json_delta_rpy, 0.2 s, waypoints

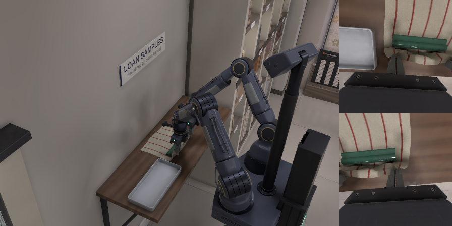R 491 -190 68, 5 0 -100, 8 -100 0, 2. L 477 -28 69, 6 0 -100, 8 -100 0, 2. Base. Camera -262 1201 1373, 44 -67 -60, -83 -56 2

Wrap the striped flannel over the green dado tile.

{"right": {"position": {"x": 35.5, "y": 2.3, "z": -4.9}, "rotation": {"roll": 0.6, "pitch": -1.9, "yaw": 0.0}, "grip": 0.04}, "left": {"position": {"x": 35.5, "y": 3.4, "z": -4.8}, "rotation": {"roll": 0.1, "pitch": -1.9, "yaw": 0.0}, "grip": 0.05}, "base": {"forward": 0.0, "left": 0.1, "turn_left": 0.0}}
